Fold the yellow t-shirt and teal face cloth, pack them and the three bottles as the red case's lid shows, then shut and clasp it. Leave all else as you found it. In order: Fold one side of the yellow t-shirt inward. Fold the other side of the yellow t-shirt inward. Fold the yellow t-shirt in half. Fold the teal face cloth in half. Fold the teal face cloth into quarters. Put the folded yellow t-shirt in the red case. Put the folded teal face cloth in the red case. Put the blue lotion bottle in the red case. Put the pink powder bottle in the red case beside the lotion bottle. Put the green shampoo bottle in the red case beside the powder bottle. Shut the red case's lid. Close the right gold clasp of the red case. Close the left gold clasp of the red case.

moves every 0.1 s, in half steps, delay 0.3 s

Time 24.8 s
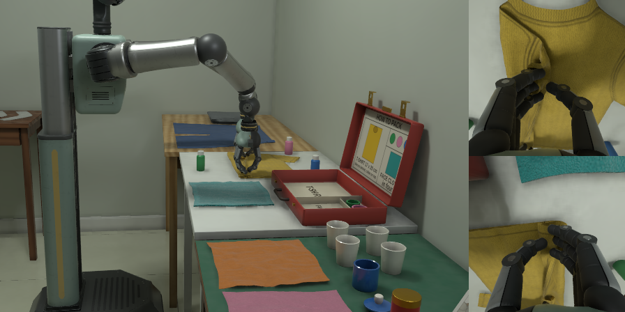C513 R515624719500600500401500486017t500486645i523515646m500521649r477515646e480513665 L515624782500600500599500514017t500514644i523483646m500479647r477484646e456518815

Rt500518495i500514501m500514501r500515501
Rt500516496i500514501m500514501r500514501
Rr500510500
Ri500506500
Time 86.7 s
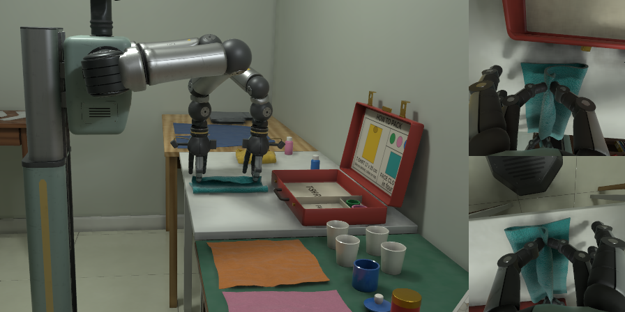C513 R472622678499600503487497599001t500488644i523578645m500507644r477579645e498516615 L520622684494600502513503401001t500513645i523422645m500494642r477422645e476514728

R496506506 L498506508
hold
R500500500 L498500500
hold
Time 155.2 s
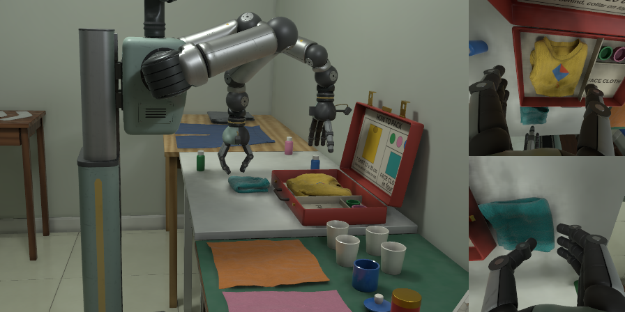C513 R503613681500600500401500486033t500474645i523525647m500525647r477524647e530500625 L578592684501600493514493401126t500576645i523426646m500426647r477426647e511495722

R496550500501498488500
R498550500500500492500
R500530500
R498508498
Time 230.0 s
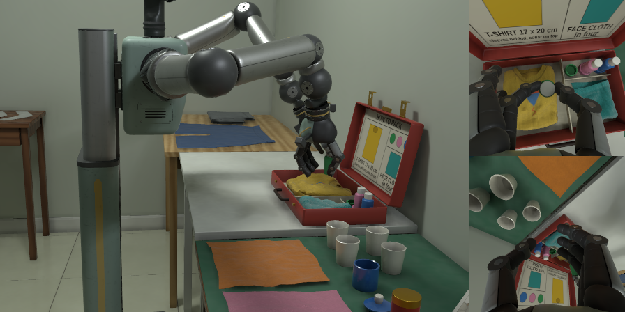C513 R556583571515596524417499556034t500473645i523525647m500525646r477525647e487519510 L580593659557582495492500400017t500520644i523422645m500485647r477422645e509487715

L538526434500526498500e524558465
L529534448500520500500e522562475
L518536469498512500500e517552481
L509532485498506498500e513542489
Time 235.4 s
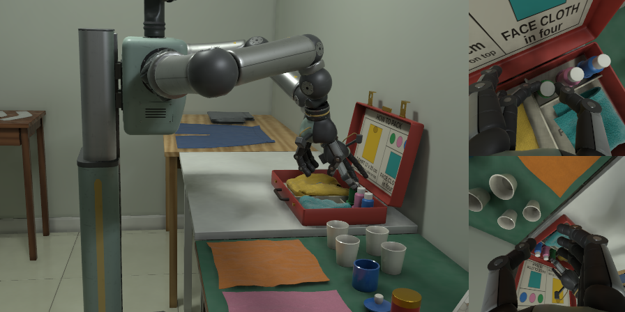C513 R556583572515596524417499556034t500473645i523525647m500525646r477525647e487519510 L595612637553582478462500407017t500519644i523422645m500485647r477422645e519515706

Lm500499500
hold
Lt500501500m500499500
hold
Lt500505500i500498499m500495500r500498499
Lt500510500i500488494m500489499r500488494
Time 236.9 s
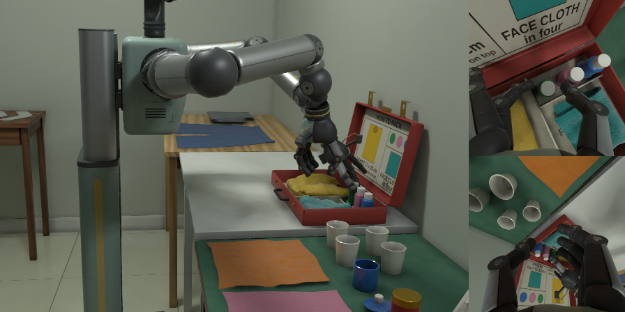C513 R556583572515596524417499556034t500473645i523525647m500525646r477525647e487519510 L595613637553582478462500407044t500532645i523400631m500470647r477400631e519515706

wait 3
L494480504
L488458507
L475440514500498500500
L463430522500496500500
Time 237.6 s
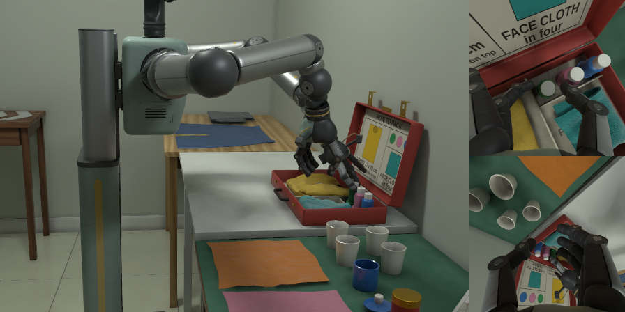C513 R556583572515596524417499556034t500473645i523525647m500525646r477525647e487519510 L595611637553582478462500407043t500531645i523398630m500470647r477398629e518514707

L456430531500494500500
L451434539500492500500
L453438545500490500500
L457440549498488498500
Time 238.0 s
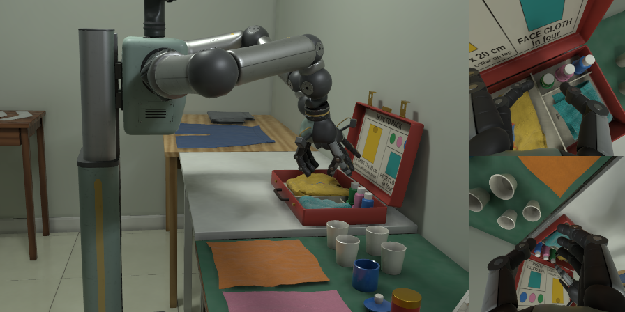C513 R556583572515596524417499556034t500473645i523525647m500525646r477525647e487519510 L589599640554582479464500407043t500531645i523398630m500470647r477398629e517506712

L460444556498486498500
L462446560500486496500
L466450564500488496500
L470454564498488498500
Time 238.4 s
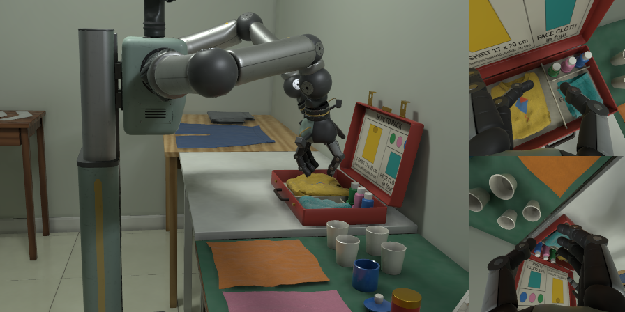C513 R556583572515596524417499556034t500473645i523525647m500525646r477525647e487519510 L580586650557581483472500404043t500531645i523398630m500470647r477398629e511495722

L476464557498490498500
L483476543500494498500e478480527
L491488521
hold
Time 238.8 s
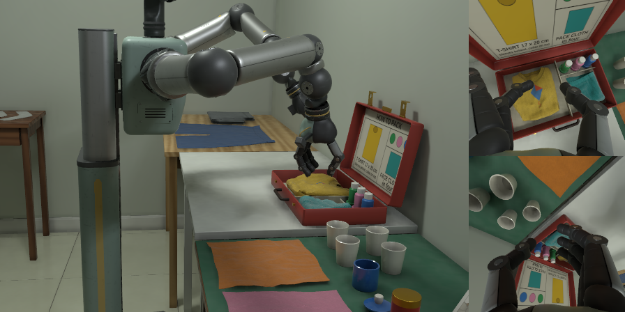C513 R556583572515596524417499556034t500473645i523525647m500525646r477525647e487519510 L573575664560579488481499402043t500531645i523398630m500470647r477398629e504487734

L498500502
L498498502500498500500
hold
hold
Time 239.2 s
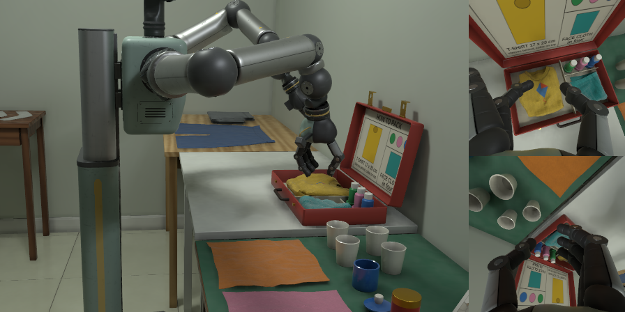C513 R556583571515596524417499556034t500473645i523525647m500525646r477525647e487519510 L571573668561579489483500401043t500531645i523398630m500470647r477398629e501484738

hold
Lt500490502i500511509m500503502r500511509
Lt500468502i500541523m500508505r500541524
L498500502t500447496i500567527m500511508r500570527
Lt500439485i500577519m500520506r500579519
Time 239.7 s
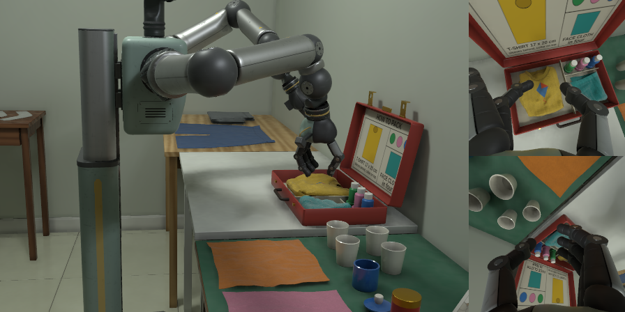C513 R556583572515596524417499556034t500473645i523525647m500525646r477525647e487519510 L571573668561579490484500401043t500531645i523398630m500470647r477398629e501484737

Lm500514503r500557507
Li500533500m500510501
Lt500482489i500518498m500512499r500514498
Lt500491493i500512495m500516497r500511496
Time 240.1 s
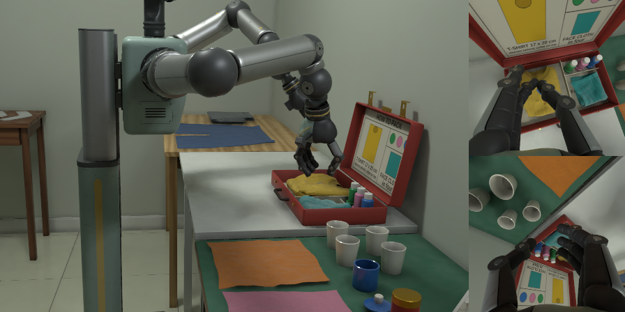C513 R556583572515596524417499556034t500473645i523525647m500525646r477525647e487519510 L571574668561579490484500401000t500483645i523472658m500474657r477474658e501484737

Lt500499497i500510484m500525484r500511485
Lt500513500i500505466m500523466r500507467
Lt500520502i500495459m500516458r500496458
Lt500519501i500490468m500513460r500491467
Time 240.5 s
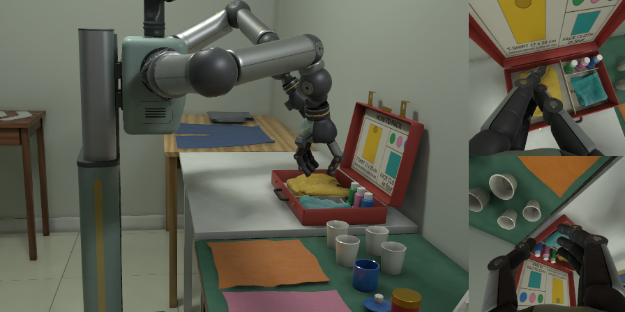C513 R556583572515596524417499556034t500473645i523525647m500525646r477525647e487519510 L571573668561579490484500401000t500481644i523492655m500471657r477490655e501484737

Li500491483m500514469
Lt500508500m500501488
Lt500504500i500498498m500499496r500497498
Rt500501500 Lt500498497i500499499m500500498
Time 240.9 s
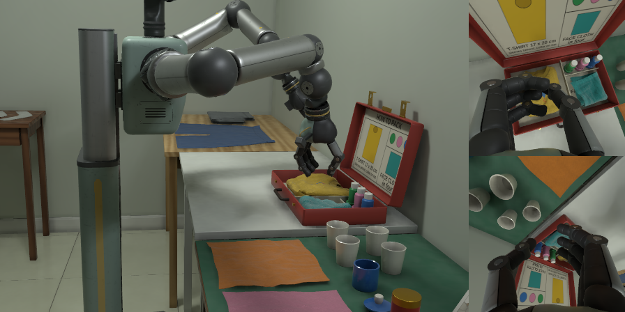C513 R556583572515596524417499556034t500473645i523525647m500525646r477525647e487519510 L571573668561579490484500401000t500497644i523492612m500487617r477492612e501484737

Rt500510502i500497502m500497502r500497502 Lt500501501r500499499
Rt500529502i500494506m500494507r500493506 Lt500500501
Rt500549495i500488508m500488508r500488508
Rt500559483i500485506m500485506r500485506 Lm500501499
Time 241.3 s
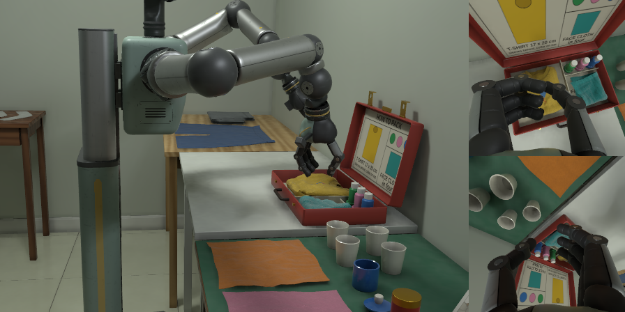C513 R556583572515596524417499556034t500473645i523525647m500525646r477525647e487519510 L571573668561579490484500401000t500501644i523489609m500487609r477489609e501484737

Ri500488503m500488503r500488503 Lt500499500
Rt500530485 Lm500501499
Rt500516490m500492500 Lt500499500
Rt500508494i500496496m500481496r500496496
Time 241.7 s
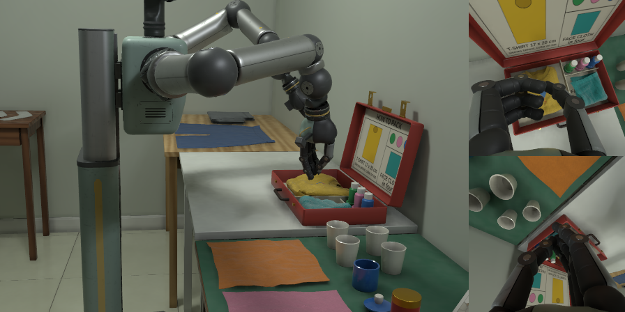C513 R556583572515596524417499556000t500514645i523515655m500524656r477515655e487519510 L571573668561579490484500401000t500501645i523489608m500488609r477489608e501484737

Rt500499497i500494485m500472484r500494485
Rt500489500i500495467m500475465r500497467
Rt500480500i500504459m500485455r500506458
Rt500482500i500509471m500488463r500509471
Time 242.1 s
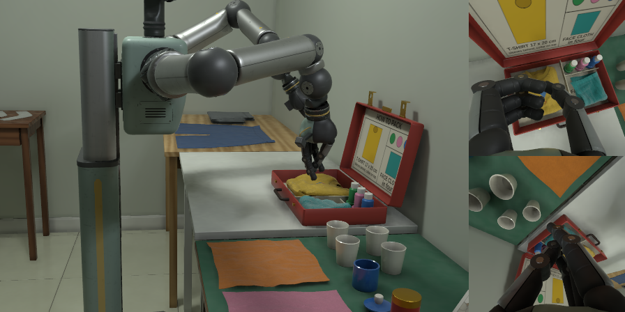C513 R556583572515596524417499556000t500518644i523505651m500527656r477505651e487519510 L571573668561579490484500401000t500500645i523489608m500488608r477489608e501484737

Rt500483503m500485471r500508486
Rt500492501m500499491r500505497
Ri500503497m500501496r500502496
Rt500499500i500502496m500500496 L498498504
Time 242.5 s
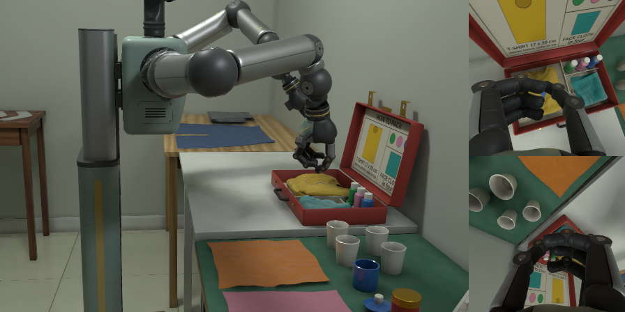C513 R556583572515596524417499556000t500504643i523507613m500513618r477508613e487519510 L571573668561579490484500401000t500500645i523489608m500488608r477489608e501484737

R504494502500496496500m500499496 L497496512496498502500
R512490505502494492500 L497494522490496503500
R520486507503490486500 L498492534482492505500
R525484510503486482500m500499499 L499492544478490507500
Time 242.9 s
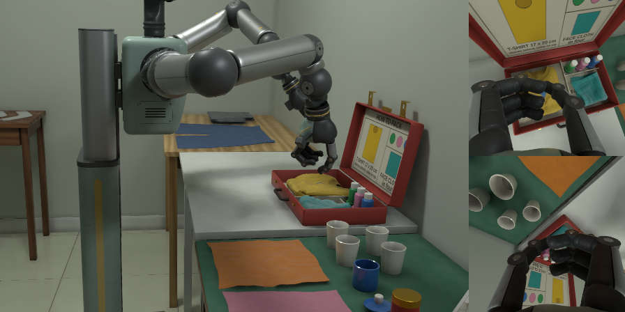C513 R556583572516596524416500555000t500499644i523511608m500513610r477510608e487519510 L571573669560579489484499401000t500500645i523489608m500488608r477489608e501484739

R531482510505484480500t500501500 L501490550473488508500
R535480510505484478500t500501501m500499499 L503490552471486508500
R539480510505482478500 L507490553469486508500
R541480511505482478500 L509492551469486508500
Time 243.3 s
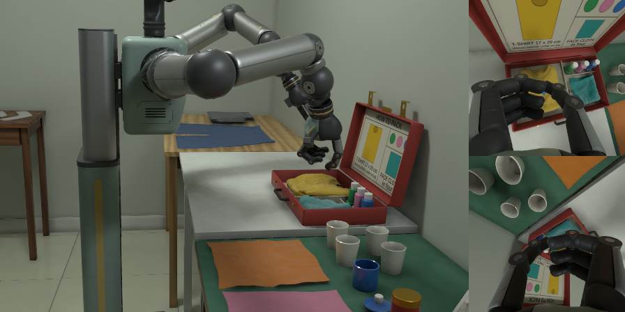C513 R562580573524592530412508547000t500499644i523511608m500512609r477511608e486520509 L572572677558579481492482402000t500500645i523489608m500488608r477489608e495488752

R539482512505482476500t500501500 L511492551469486510500
R539484512505482476500 L511494549469486510500
R541484513505482476500 L515492547469486508500
R541484515505482476500 L515494543471488508500
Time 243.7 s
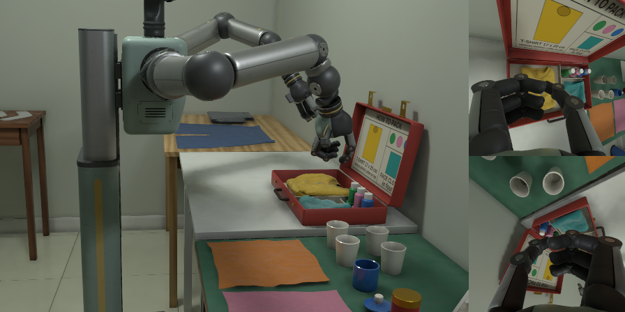C513 R572576576534586537409521535000t500500645i523511608m500512608r477511608e485521509 L574570688555578469504460408000t500500645i523489608m500488608r477489608e487496766

R543486515505482478500 L517494541471486508500
R543488515505482478500 L518496539469486508500
R543488515505482476500 L520496539469486508500
R543490515505482476500 L520496535469486508500e487524515
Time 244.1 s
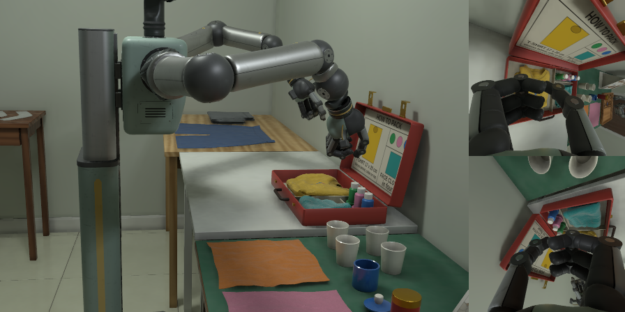C513 R580574579541579545409533525000t500500645i523511608m500511608r477511608e485521509 L577569696554574459515444419000t500500645i523489608m500488608r477489608e482502773

R545490515505482476500 L522498531469486508500
R545492515505482478500 L522498529471486508500
R545494517505482478500 L524500530471486510500
R547492517505482476500e529490514 L528500530469486508500
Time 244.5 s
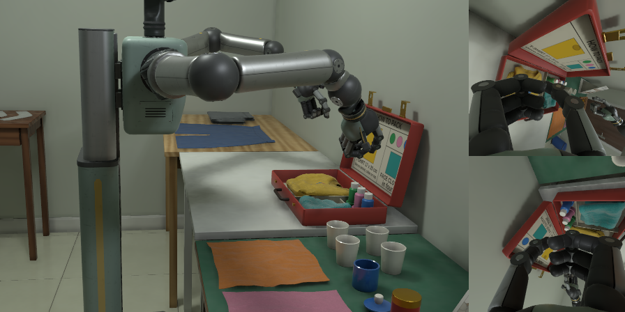C513 R591572582547569555413547514000t500500645i523511608m500511608r477511608e488521510 L582569703555566449527428436000t500500645i523489608m500488608r477489608e477508778

R549492517505482476500e535488518 L532500528469486508500
R549492519507482478500e541490523 L534500528469486508500
R549494519507482478500 L536502528469486508500
R551494521505484476500 L541502525471486508500
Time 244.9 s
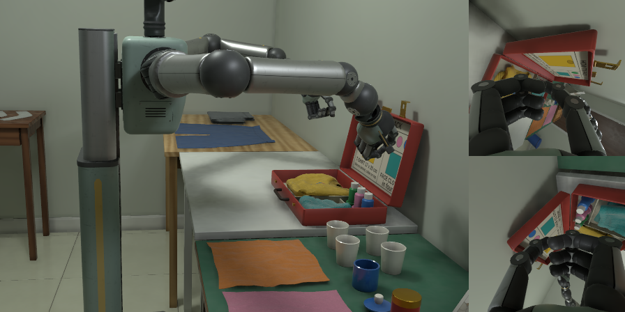C513 R603570587549557566422562503000t500500645i523511608m500511608r477511608e495519513 L589569710557556440540417460000t500500645i523489608m500488608r477489608e476516780

R551496523505482476500 L543502521471486508500
R551496525505482478500 L543500517469486508500
R548498527505484480500 L544500509471488508500
R542498529505486482500 L542500499476488506500
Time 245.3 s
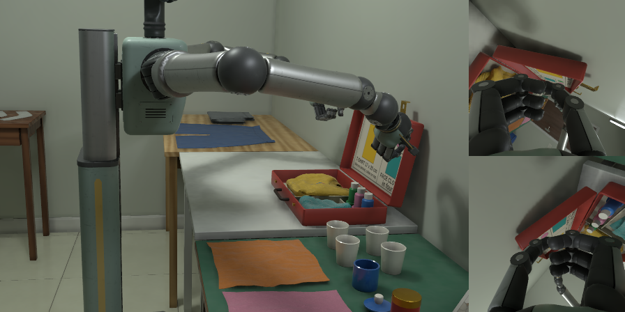C513 R613569591548547574432573497000t500500645i523511608m500511608r477511608e502518517 L597569715559547435547414481000t500500645i523489608m500488608r477489608e478521780

R531498524503490484500 L537498492482490505500
R519498519503492488500 L527498488486494503500
R507496510 L513498491492496501500
hold
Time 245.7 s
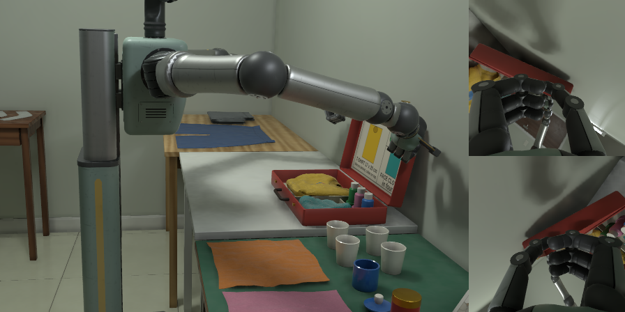C513 R625569598544537582444582492000t500500645i523511608m500511608r477511608e514521527 L608569716563537432554416504000t500500645i523489608m500488608r477489608e484529776

R498496502 L496496502
hold
hold
R496500506 L496500496
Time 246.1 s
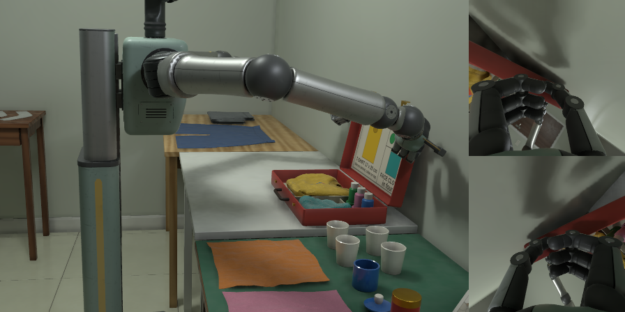C513 R626569599543536583446584492000t500500645i523511608m500511608r477511608e516522528 L610569714564535432554416508000t500500645i523489608m500488608r477489608e486530775

R495498512 L495498488
R493496514 L493498486
R493496516 L493498486
R493498516 L495498490
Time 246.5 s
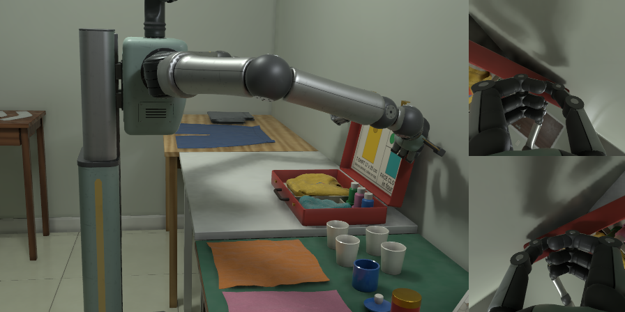C513 R626569600543536583446584492000t500500645i523511608m500511608r477511608e516522528 L610569713564535432554416508000t500500645i523489608m500488608r477489608e486530775

R493498516
Rt500499501
hold
R493500514t500498501 Lt500501501
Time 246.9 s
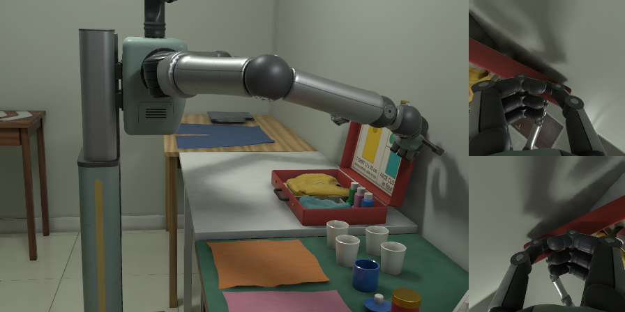C513 R626569601544536582446584493000t500501644i523511608m500511608r477511608e516522528 L609569712565535432554416508000t500500644i523489608m500488608r477489608e486530775

hold
Rt500498502 L496500496t500501502
Rt500498502
hold
Rt500497502
Lt500502501
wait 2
R491498513t500497502 L494498494
R487496513 L488496493t500502501
R479494511500498502500t500497502 L483494491500502502500
R471492510500498504500 L475492490500502504500
R467492510500498504500 L471492490
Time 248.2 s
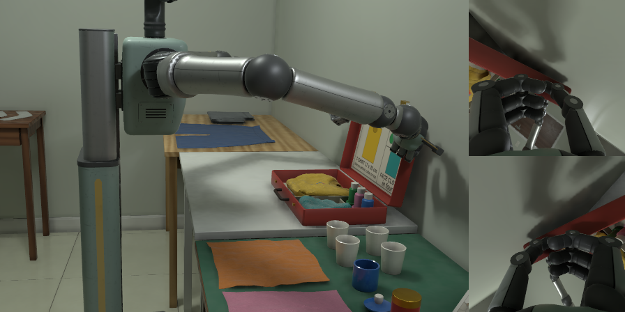C513 R625569601544536582446584493000t500500645i523511608m500511608r477511608e516522528 L609569712565535432554416508000t500500645i523489608m500488608r477489608e485530775

R463492510500498504500 L467492490500502504500
R463492512500498504500 L465492490498502506500
R463492510500498506500 L465494490
R461494510t500497502 L465494490500502504500
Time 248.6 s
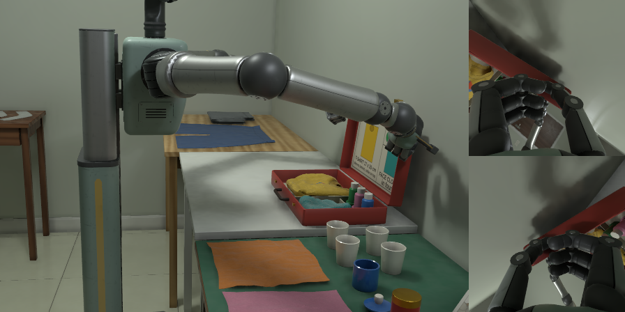C513 R620568600544537582444583493000t500500645i523511608m500511608r477511608e511521524 L604568711564537432556418508000t500500645i523489608m500488608r477489608e481529778

R461496510500498504500 L465496490500502506500
R461496510500496506500 L465496490
R461498510500496506500 L465498490498502504500
R461500510500498504500t500496502 L465498490498500504500t500502501
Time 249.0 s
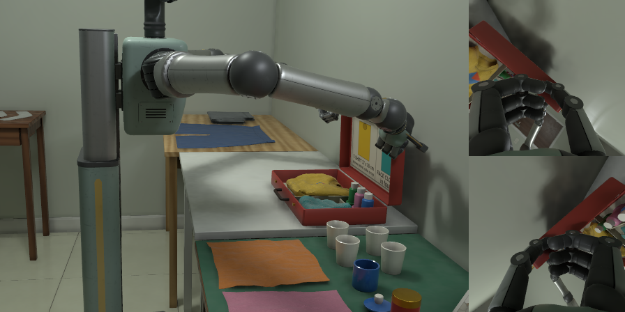C513 R614567599543539582442581492000t500501645i523511608m500511608r477511608e507520521 L598567711563539432559419508000t500500645i523489608m500488608r477489608e478528780

R461500510500498504500 L465500490500500504500
R461502510500498506500 L465502490500502504500
R463502510500498506500 L464502492498502506500
R463504510500498504500 L464504492498502506500
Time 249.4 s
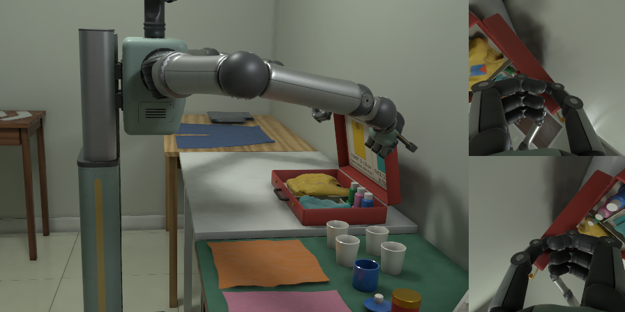C513 R606567598541541582439578492000t500501645i523511608m500511608r477511608e500521516 L590567709562541433562422509000t500499645i523489608m500488608r477489608e472528784

R463504510500498504500t500495503 L466504492500502504500t500503501
R461506508500498506500 L464506492500502504500
R463508510 L464508492500500504500
R465508510498498504500 L466508492500500504500t500504502
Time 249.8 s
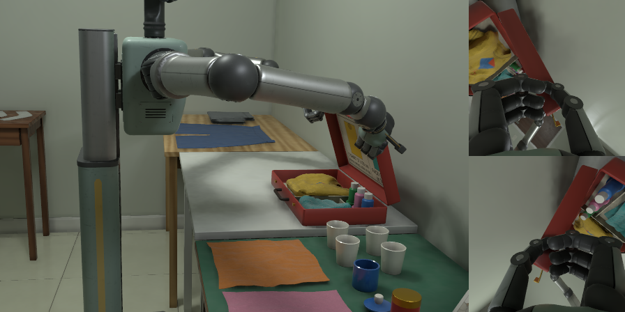C513 R600568597540542581436576492000t500501644i523511608m500511608r477511608e497522514 L584568708560543432564424509000t500499645i523489608m500488608r477489608e468528785

R463510510498498506500 L466510492498502504500
R465510510t500494503 L466512492498502506500
R465512510500498504500 L468512494
R467512510500498504500 L470512494500500504500t500503502
